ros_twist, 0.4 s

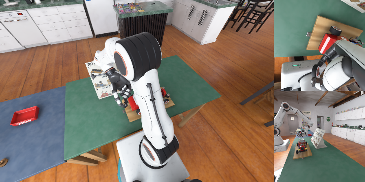R 352 74 179, -96 12 -27, 14 -61 -78, 24, tips 21 35 176, 21 97 178, 9 64 89, -14 60 80, -31 59 73. Base. Camera 10 127 733, 56 -24 -79, -39 -92 0

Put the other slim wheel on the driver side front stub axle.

twist: {linear: {x: 0.097, y: -0.222, z: 0.090}, angular: {x: 1.06, y: 0.18, z: 0.30}}
gripper: {position: 0.009}
thumb: {thumb_x: 0.000, thumb_y: 0.000, thumb_z: 0.000}
index: {index_x: 0.000, index_y: 0.000, index_z: 0.000}
middle: {middle_x: 0.000, middle_y: 0.000, middle_z: 0.000}
ring: {ring_x: 0.000, ring_y: 0.000, ring_z: 0.000}
little: {little_x: 0.000, little_y: 0.000, little_z: 0.000}
cmd_vel: {linear: {x: 0.000, y: 0.000}, angular: {z: 0.000}}
